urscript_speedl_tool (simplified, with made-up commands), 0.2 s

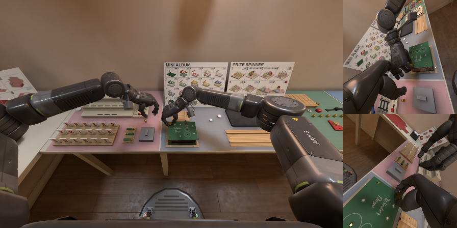R -7 523 392, 2 100 0, -100 2 -5, 10, tips 15 34 124, 25 59 126, 7 59 125, -10 40 60, -21 40 55. L -107 428 379, 0 100 -1, -87 0 -50, 28, tips 15 -25 125, 24 -68 125, 6 -68 126, -10 -40 66, -21 -39 59. Base. Head 0 47. Camera 601, 0 75 66, 100 0 0

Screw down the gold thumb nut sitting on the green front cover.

right: speedl(in_tool([0.000, 0.001, 0.004, -0.01, 0.01, 1.29]), a=5)
right: rq_move(255)
right: set_thumb([0.000, 0.000, 0.000])
right: set_index([0.000, 0.000, 0.000])
right: set_middle([0.000, 0.000, 0.000])
right: set_ring([0.000, 0.002, -0.007])
right: set_little([-0.002, 0.005, -0.007])
left: speedl(in_tool([0.000, 0.000, 0.000, 0.00, 0.00, 0.00]), a=5)
left: rq_move(182)
left: set_thumb([0.000, 0.000, 0.000])
left: set_index([0.000, 0.000, 0.000])
left: set_middle([0.000, 0.000, 0.000])
left: set_ring([0.000, 0.000, 0.000])
left: set_little([0.000, 0.000, 0.000])
set_base([0.000, 0.000, 0.00])
set_head([0.00, 0.00])
